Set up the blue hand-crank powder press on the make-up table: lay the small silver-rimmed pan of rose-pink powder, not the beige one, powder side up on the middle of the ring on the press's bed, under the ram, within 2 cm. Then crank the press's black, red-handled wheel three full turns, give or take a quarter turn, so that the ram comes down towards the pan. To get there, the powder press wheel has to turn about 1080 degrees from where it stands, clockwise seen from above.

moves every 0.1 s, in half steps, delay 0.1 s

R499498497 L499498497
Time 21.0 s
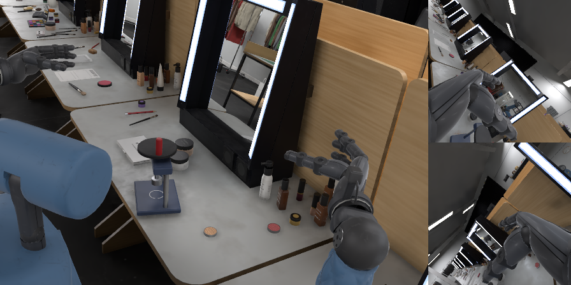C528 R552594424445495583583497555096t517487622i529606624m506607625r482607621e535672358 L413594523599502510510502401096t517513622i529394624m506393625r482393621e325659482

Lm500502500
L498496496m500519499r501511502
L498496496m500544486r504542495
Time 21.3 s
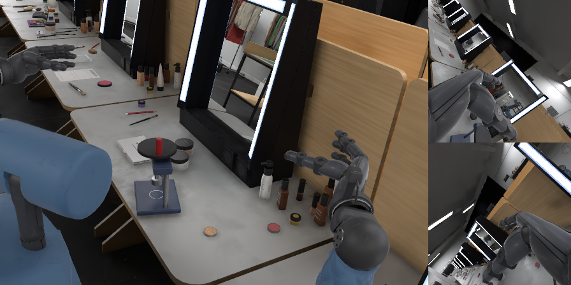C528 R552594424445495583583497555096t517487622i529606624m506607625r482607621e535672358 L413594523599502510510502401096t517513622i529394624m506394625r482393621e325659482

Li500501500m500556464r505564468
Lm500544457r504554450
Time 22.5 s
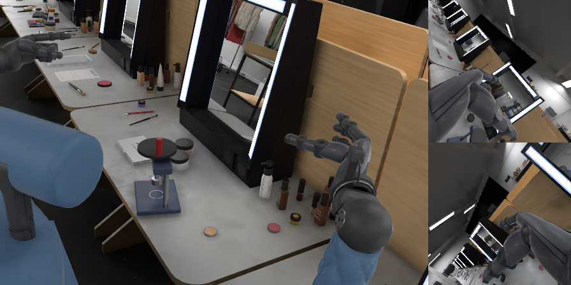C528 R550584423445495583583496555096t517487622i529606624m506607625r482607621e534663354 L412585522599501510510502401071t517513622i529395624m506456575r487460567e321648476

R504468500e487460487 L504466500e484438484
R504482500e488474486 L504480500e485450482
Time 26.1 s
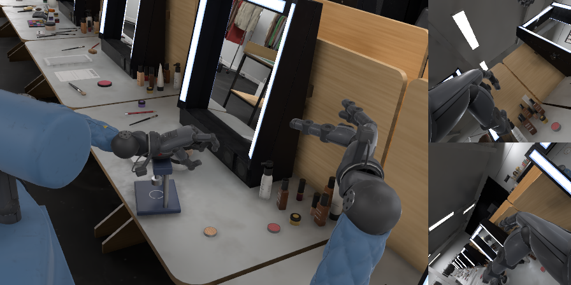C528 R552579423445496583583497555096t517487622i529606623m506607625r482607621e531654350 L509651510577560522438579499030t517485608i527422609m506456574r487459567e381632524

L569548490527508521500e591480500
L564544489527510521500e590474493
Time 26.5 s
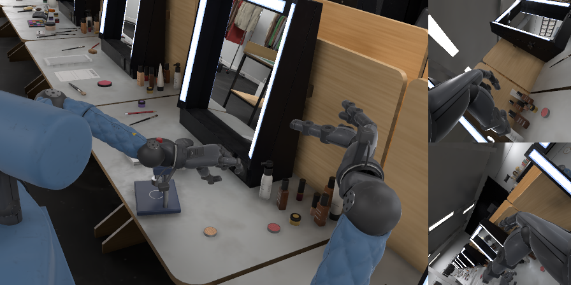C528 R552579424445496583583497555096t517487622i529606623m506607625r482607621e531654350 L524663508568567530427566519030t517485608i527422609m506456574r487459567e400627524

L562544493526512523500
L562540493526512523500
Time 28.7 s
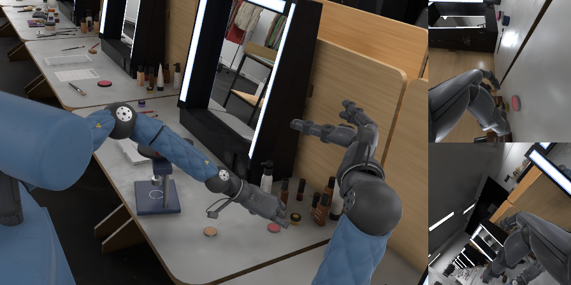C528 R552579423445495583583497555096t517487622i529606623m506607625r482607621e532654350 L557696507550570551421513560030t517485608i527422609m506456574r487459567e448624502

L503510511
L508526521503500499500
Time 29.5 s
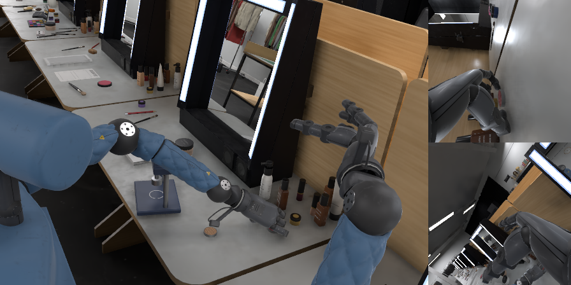C528 R552579423445495583583497555096t517487622i529606623m506607625r482607621e532654350 L559706511550569552421512560030t517485608i527422609m506456574r487459567e449635502

hold
Lt501497500i500503500
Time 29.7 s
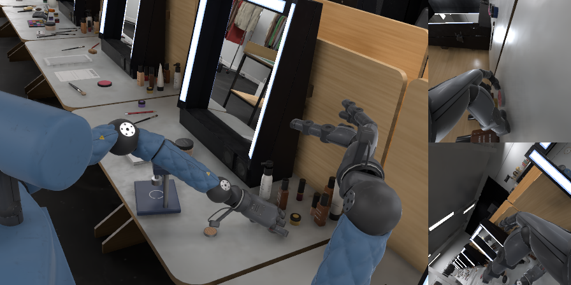C528 R552579423445495583583497555096t517487622i529606623m506607625r482607621e532654350 L559706511550569552421512560030t517485608i527422609m506456574r487459567e449635502

Lt501495500i500505500
hold
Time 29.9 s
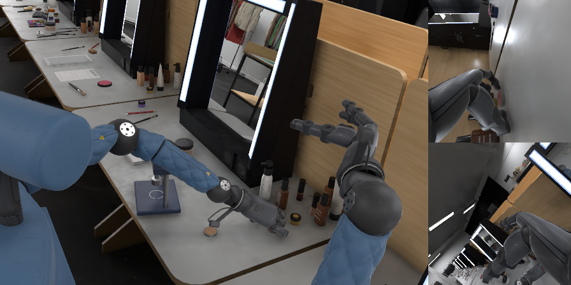C528 R552579423445495583583497555096t517487622i529606623m506607625r482607621e532654350 L559706511550569552421512560028t517484608i527423609m506456574r487459567e449635502

Lt500496500i499505500
Lt500497500i500505500
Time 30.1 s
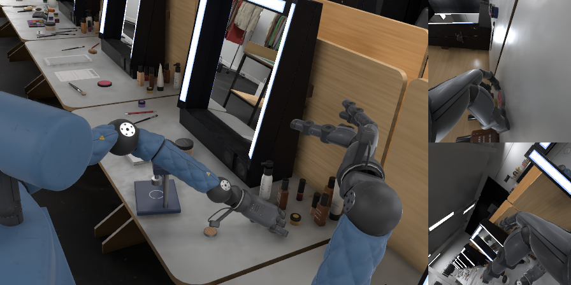C528 R552579423445495583583497555096t517487622i529606623m506607625r482607621e532654350 L559706511550569552421513560024t517481608i527425609m506456574r487459567e449635502

Li500505500
Lt500498500i500505500
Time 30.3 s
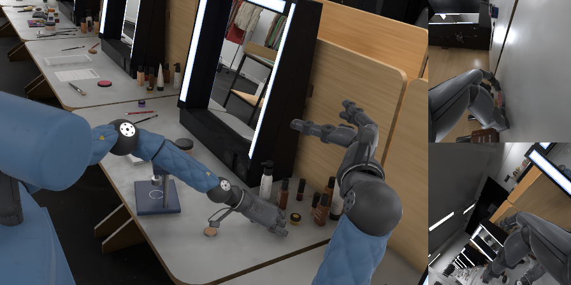C528 R552579423445495583583497555096t517487622i529606623m506607625r482607621e532654350 L559706511550569552421513560021t517479608i526428609m506456574r487459567e449636502

Lt500499500i500503500
Lt500500499i500502499
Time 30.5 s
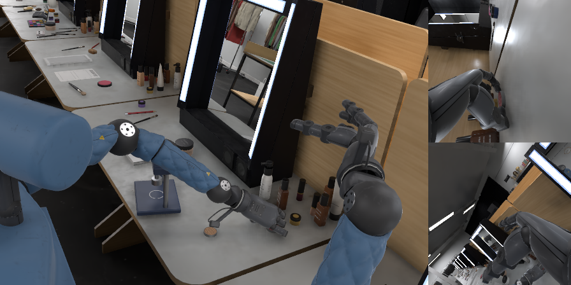C528 R552579423445495583583497555096t517487622i529606623m506607625r482607621e532654350 L559706511550569552421513560020t517479608i526430609m506456574r487459567e449636502

Lt500498499i500503499m500500497r500500497
hold
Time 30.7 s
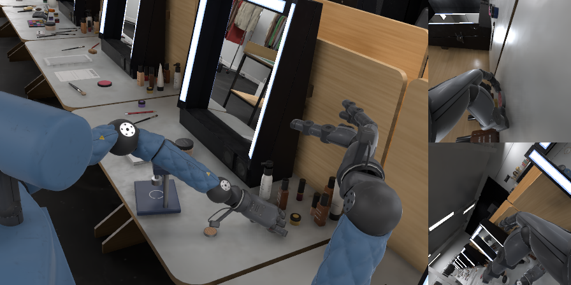C528 R552579423445495583583497555096t517487622i529606623m506607625r482607621e532654350 L559706511550569552421513560020t517479608i526430609m506456574r487459566e449636502

Lt501496499i500504499m500500497r500500497
Lm500500497r500500497
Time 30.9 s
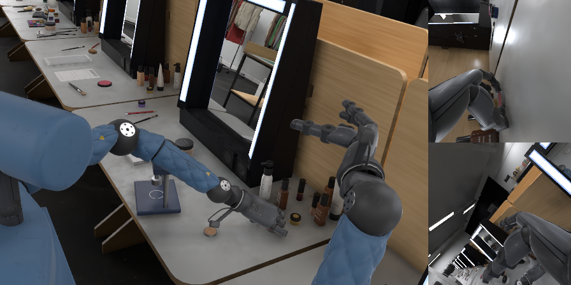C528 R552579423445495583583497555096t517487622i529606623m506607625r482607621e532654350 L559706511550569552421513560019t517478607i526430609m506456572r487459564e449636502

Li500505499m500500497r500500497
Lt500497500m500500497
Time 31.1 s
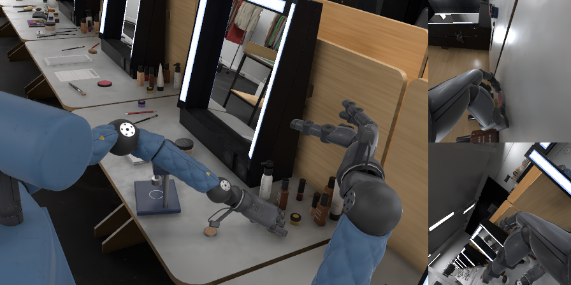C528 R552579423445495583583497555096t517487622i529606623m506607625r482607621e532654350 L559706511550569552421513560018t518478607i526430609m506456570r487459562e449636502

Lm500500497r500500497
Lm500500497
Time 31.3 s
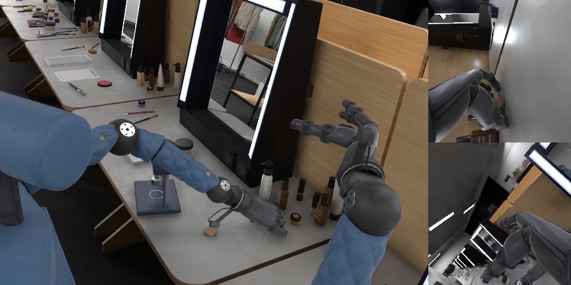C528 R552579423445495583583497555096t517487622i529606623m506607625r482607621e532654350 L559706511550569552421513560018t517478607i526430609m506456569r487459561e449636502

hold
Lm500499498r500499499e501516498
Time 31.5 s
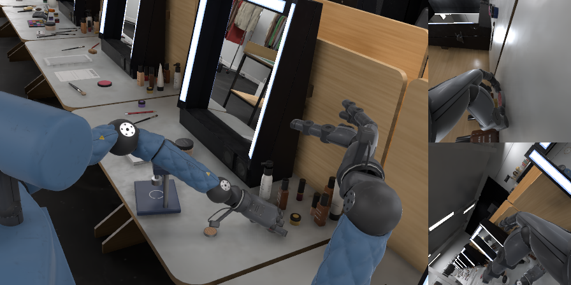C528 R552579423445495583583497555096t517487622i529606623m506607625r482607621e532654350 L559706511550569552421513560018t517478608i526430609m506456567r487459559e449636502

hold
Le500520500
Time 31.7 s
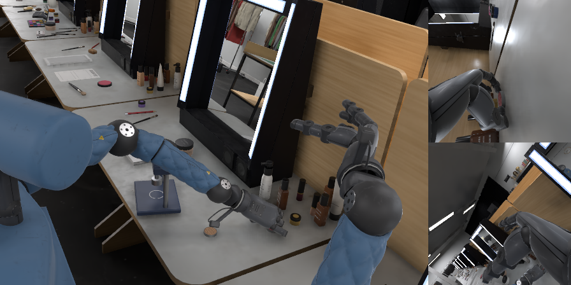C528 R552579423445495583583497555096t517487622i529606623m506607625r482607621e531654350 L559706511550569552421513560018t517478608i526431609m506455566r487459559e449636502

hold
hold
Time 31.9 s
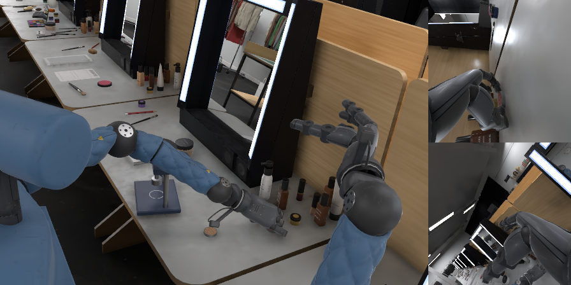C528 R552579423445495583583497555096t517487622i529606623m506607625r482607621e531654350 L559706511550570552421512560019t517478608i526431609m506455565r487458558e448637503

Le500518500
hold
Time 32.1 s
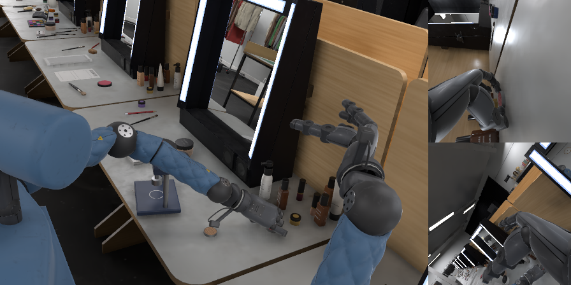C528 R552579423445495583583497555096t517487622i529606623m506607625r482607621e531654350 L559706511550569552421512560019t517478608i526431609m506455565r487458558e448638503

Le499520502
hold
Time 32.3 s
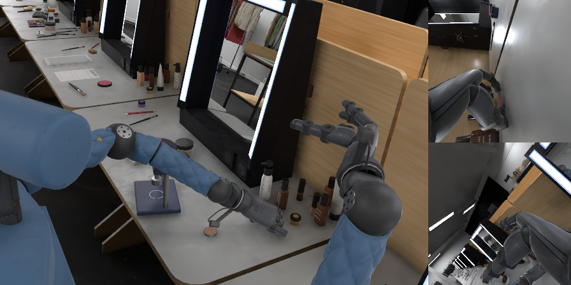C528 R552579423445495583583497555096t517487622i529606623m506607625r482607621e531654350 L559706511550570552421512560019t517478608i526431609m506455565r487458558e447640504

Le498520499
L498498499
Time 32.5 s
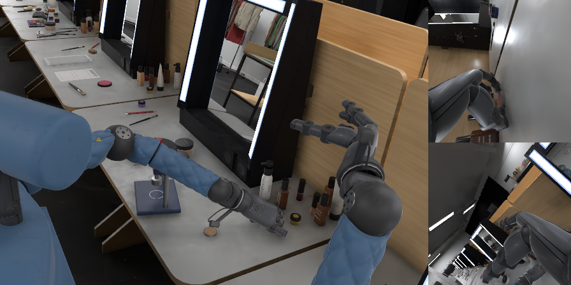C528 R552579423445495583583497555096t517487622i529606623m506607625r482607621e531654350 L559706511550570552421512560019t517478608i526431609m506455565r487458558e447641504

Le498524499
L498498499501500498500i500503499
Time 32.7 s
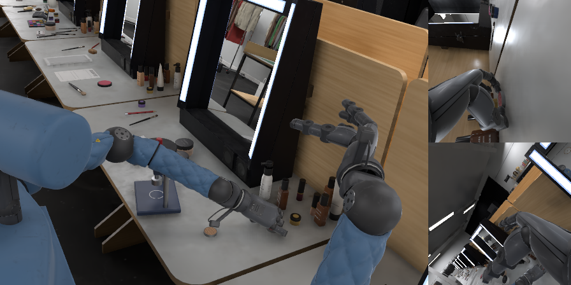C528 R552579423445495583583497555096t517487622i529606623m506607625r482607621e531654350 L559706511550570552421512560019t517478608i526431609m506455565r487458558e446643505

Lt501499499m500501501e496526500
Lm500501502r500500501e497528498
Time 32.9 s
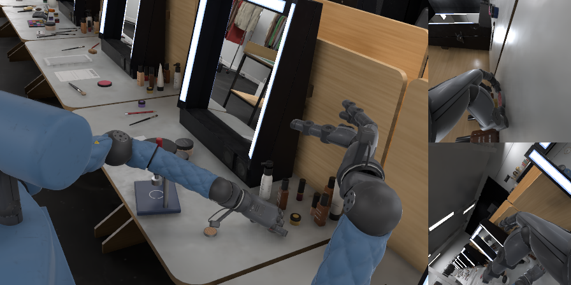C528 R552579423445495583583497555096t517487622i529606623m506607625r482607621e531654350 L559706511550569552421513560019t517478608i526431609m506455565r487458558e445645505

Lr500500502e497530498
Lm500500502e498530496
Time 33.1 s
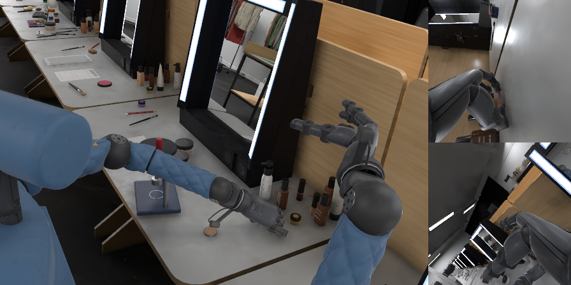C528 R552579423445495583583497555096t517487622i529606623m506607625r482607621e531654350 L559706511550569552421512560018t517478608i526431609m506456566r487458559e444648506

Le496532495
Le497536493
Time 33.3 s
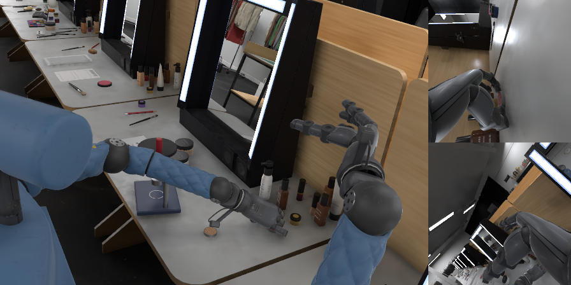C528 R552579423445495583583497555096t517487622i529606623m506607625r482607621e531654350 L559706511550569552421512560018t517478607i526431609m506456567r487458560e443652506

Le496540491
L499494502
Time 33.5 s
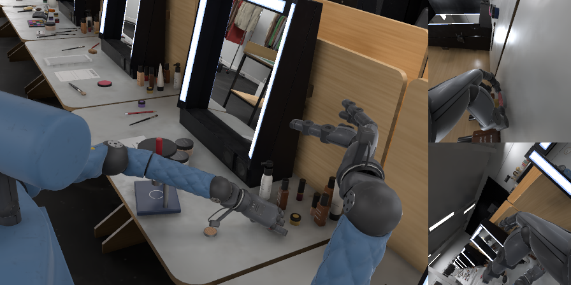C528 R552579423445495583583497555096t517487622i529606623m506607625r482607621e531654350 L559705511550569552421512560018t517478607i526431609m506456568r487458560e442653506

hold
hold
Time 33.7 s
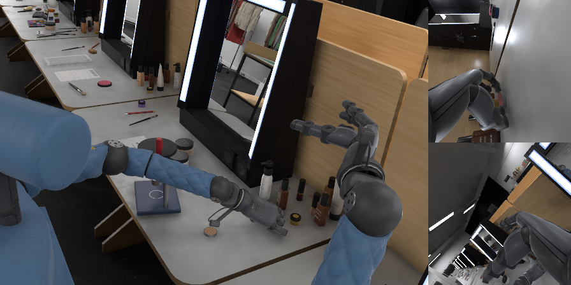C528 R552579423445495583583497555096t517487622i529606623m506607625r482607621e531654350 L559705511550569552421512560018t517478607i526431609m506456568r487458560e442653506

hold
R496496500
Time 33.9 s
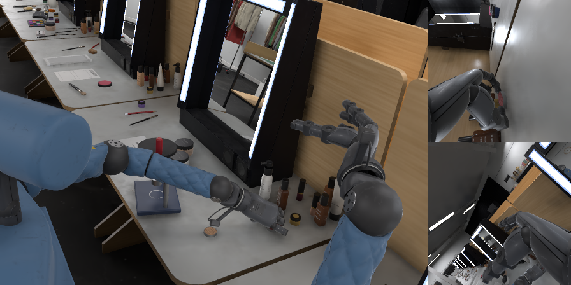C528 R552579423445495583583497555096t517487622i529606623m506607625r482607621e531654350 L559705511550569552421512560018t517478607i526431609m506456568r487458560e442653506

L497492501
L497482498
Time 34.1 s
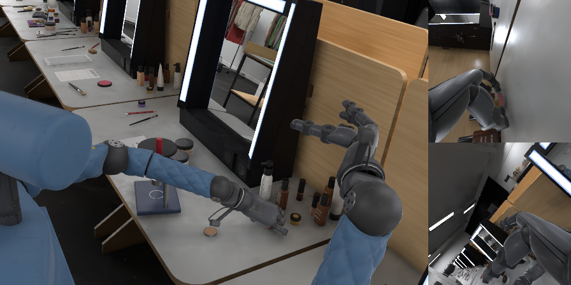C528 R552579423445495583583497555096t517487622i529606623m506607625r482607621e531654350 L559705511550569552421512560018t517478607i526431609m506456568r487458560e442653506

L492468493501502498500
L484458484501504498500
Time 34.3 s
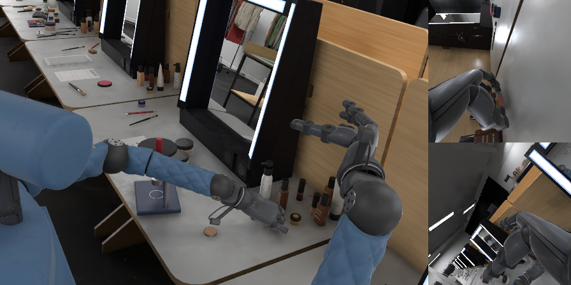C528 R552579423445495583583497555096t517487622i529606623m506607625r482607621e531654350 L559703511550569552421512560018t517478608i526431609m506456568r487458560e442652506

L470450475498508499500
L456442460498514499500
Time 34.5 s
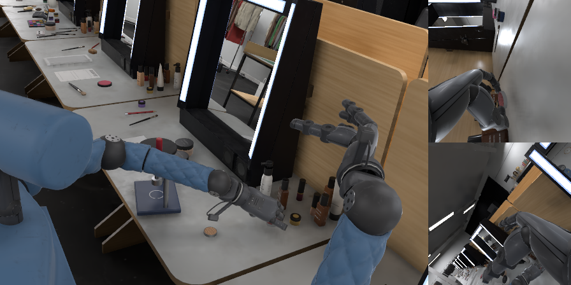C528 R552579423445495583583497555096t517487622i529606623m506607625r482607621e531654350 L557699509552569551422513562018t517478608i526431609m506456568r487458560e440651508

L440440453500518500500
L425446451499522502500
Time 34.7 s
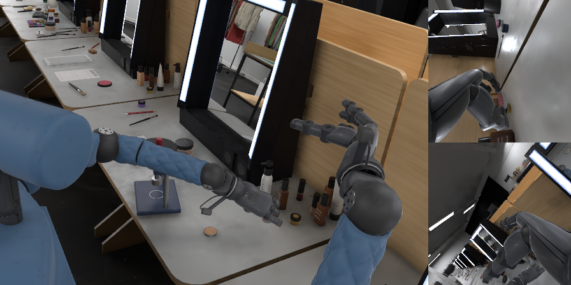C528 R552579423445495583583497555096t517487622i529606623m506607625r482607621e531654350 L552692505555569548426513566018t518478608i526431609m506456568r487458560e436647512

L412456457499524502500t500498500
L404464466500524500500t500498499
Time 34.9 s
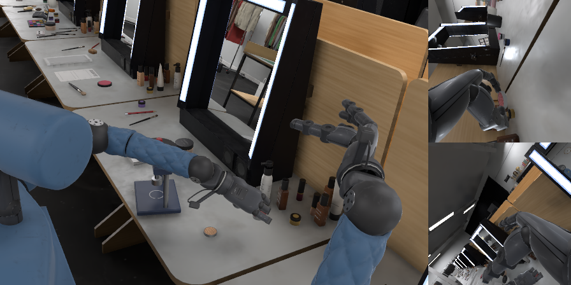C528 R552579423445495583583497555096t517487622i529606623m506607625r482607621e531654350 L544687500558569543432513572018t517478608i526431609m506456568r487458560e429644516

L399472475500524500500t500496499i500504499m500500499
L396478483499524502500r500500499e414462523
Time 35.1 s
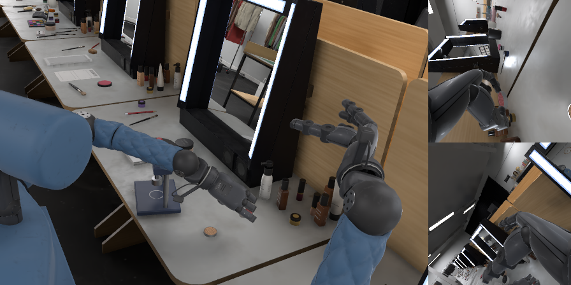C528 R552579423445495583583497555096t517487622i529606623m506607625r482607621e531654350 L533683496562569538439513578018t517478608i526431609m506456568r487458560e420641520

L394484490497522501500m500500498r500500498e411466517
L393488497497520501500e407484512
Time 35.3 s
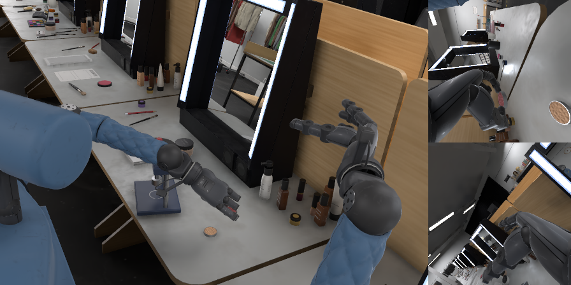C528 R552579423445496583583497555096t517487622i529606623m506607625r482607621e531654350 L522681495565569532446513583018t517478608i526431609m506456567r487458560e410637523

L396496503500518500500e405502507
L404502508500516500500
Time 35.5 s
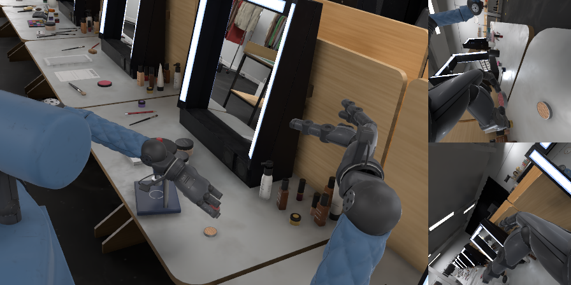C528 R552579423445495583583497555096t517487622i529606623m506607625r482607621e531654350 L510681495567569527452513587018t517478608i526431609m506456566r487458559e398635525

L418506512499512502500
L440508511
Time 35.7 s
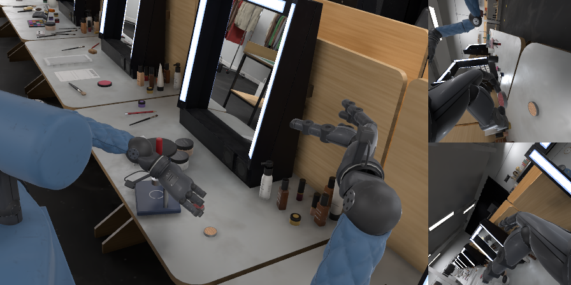C528 R552579423445496583583497555096t517487622i529606623m506607625r482607621e531654350 L501681496569569523457513589018t517478608i526431609m506456566r487458558e388636525

L463506508500502500500
L485502502500502500500m500500499
